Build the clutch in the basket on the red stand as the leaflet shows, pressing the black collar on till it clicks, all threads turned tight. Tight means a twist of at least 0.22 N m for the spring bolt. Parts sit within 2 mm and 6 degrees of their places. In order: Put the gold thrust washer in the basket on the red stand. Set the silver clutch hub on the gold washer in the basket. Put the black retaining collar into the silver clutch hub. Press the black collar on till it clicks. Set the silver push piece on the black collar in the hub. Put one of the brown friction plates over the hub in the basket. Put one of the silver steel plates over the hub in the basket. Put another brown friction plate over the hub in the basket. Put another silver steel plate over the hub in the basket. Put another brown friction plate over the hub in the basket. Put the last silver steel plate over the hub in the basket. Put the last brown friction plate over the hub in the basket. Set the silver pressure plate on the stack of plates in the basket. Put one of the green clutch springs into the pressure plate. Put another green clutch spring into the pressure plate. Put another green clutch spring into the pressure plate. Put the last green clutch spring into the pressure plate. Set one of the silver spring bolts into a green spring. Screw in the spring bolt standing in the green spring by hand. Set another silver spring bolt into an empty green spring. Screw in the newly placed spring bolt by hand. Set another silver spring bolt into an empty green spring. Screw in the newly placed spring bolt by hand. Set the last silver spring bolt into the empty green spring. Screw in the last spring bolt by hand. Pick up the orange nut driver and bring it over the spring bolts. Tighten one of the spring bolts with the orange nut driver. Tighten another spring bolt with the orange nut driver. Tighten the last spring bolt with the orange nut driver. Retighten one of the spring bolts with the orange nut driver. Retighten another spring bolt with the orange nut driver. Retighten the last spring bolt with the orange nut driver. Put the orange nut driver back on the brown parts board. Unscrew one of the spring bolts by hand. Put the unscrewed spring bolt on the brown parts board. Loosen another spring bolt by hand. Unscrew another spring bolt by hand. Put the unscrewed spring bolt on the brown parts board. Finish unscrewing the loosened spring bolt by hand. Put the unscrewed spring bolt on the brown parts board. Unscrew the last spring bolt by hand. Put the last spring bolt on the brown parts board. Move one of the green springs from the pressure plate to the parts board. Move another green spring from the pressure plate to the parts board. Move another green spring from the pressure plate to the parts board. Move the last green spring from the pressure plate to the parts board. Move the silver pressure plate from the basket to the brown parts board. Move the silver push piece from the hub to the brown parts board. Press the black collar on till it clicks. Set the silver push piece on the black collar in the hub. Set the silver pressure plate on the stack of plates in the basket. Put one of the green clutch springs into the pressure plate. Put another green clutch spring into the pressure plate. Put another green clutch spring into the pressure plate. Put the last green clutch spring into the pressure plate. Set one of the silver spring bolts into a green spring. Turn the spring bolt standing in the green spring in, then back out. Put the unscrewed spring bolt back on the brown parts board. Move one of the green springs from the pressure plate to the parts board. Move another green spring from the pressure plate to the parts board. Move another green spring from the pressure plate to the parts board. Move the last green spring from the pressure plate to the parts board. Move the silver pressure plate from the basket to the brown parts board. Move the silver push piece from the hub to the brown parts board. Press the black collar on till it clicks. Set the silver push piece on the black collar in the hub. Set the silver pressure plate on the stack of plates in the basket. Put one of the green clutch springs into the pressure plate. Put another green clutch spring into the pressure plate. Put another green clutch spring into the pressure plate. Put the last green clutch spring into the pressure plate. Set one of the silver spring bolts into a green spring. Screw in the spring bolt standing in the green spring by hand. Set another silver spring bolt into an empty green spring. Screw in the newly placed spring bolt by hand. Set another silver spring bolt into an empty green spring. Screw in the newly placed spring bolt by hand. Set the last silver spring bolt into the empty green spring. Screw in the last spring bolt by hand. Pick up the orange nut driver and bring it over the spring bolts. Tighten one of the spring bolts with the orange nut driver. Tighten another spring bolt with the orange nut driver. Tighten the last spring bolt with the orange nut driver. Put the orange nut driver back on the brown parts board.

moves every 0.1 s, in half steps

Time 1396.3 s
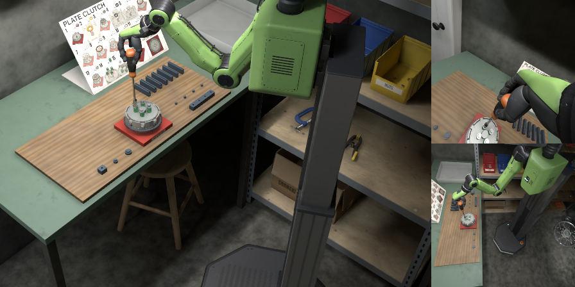C543 R443782656489598485420500560022t515526624i523558625m506568625r489543556e524782642

R504498502483530515500
R504498502483528517500
R504498502483526517500
R504500504485524517500t502513497m500489496
R504500502489518513500
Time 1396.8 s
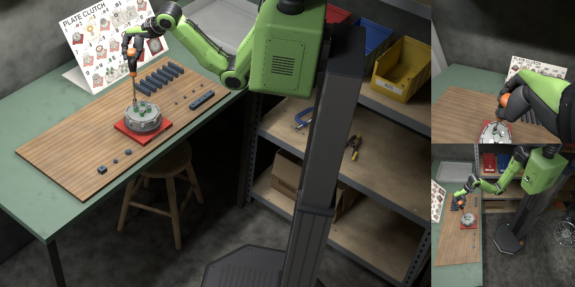C543 R443781657470592476437500577019t515528624i523556625m506568625r489543556e530784643

R502500502492512508500
R496500504
R492500508500502498500
R489498511502500496500
R489498513t501509498m500492498
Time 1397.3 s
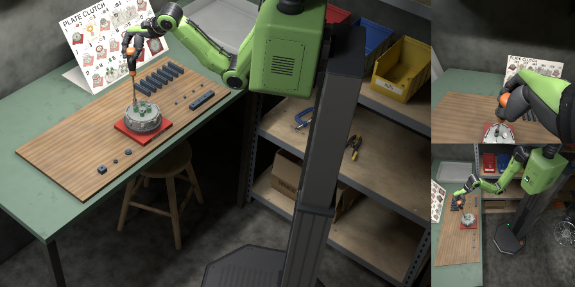C543 R442781658467591475441501581018t516528624i523556625m506568625r489543556e531784644

R492500508502500500500t500503499i500499500m500497499
Rt500499500i500501500m500501500
R502498500t499498500i500502500m500502500
Rt500497500i500504500m500503500
Rt500495500i500506500m500504500
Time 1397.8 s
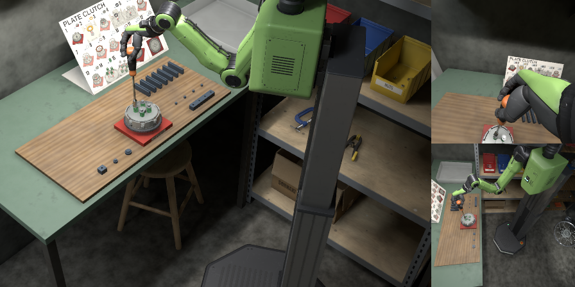C543 R441781659467591476441500581023t516526624i523558625m506570625r489543556e530783645

Rt500488500i500519500m500513500r500498505
Rt499488500i500520500r501499505
Rm500506500r501499505
Ri500506500r500499506
Rr500499505
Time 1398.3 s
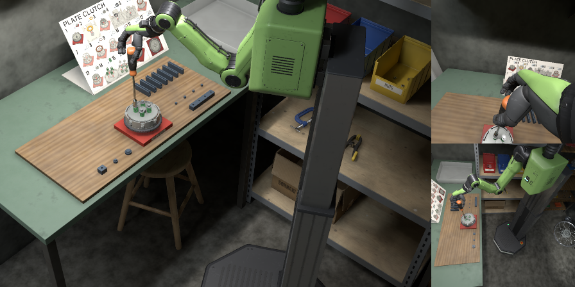C543 R441781660467591476441500581052t515513624i523580625m506581625r490541562e530783645

hold
hold
Rr500500501
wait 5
R508506506502500496500
R515512509506498492500
